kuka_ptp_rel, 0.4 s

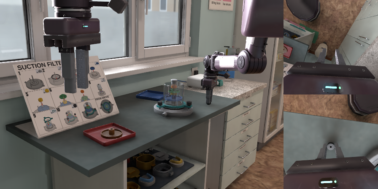R joints 4 6 56 78 0 -86 -48, 299 -572 23, 0 0 -100, 15 99 0, 26. L joints -15 112 1 100 -71 18 106, 400 495 319, 0 0 -100, 0 100 0, 30. Torso joints 855. Base. Camera 92 948 438, 35 -90 -25, -93 -37 1

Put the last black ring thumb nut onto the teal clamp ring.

R: PTP_REL {A1 0.38, A2 -0.12, A3 0.60, A4 1.50, A5 -1.20, A6 -1.98, A7 -1.39}
R: GRIP(11.7)
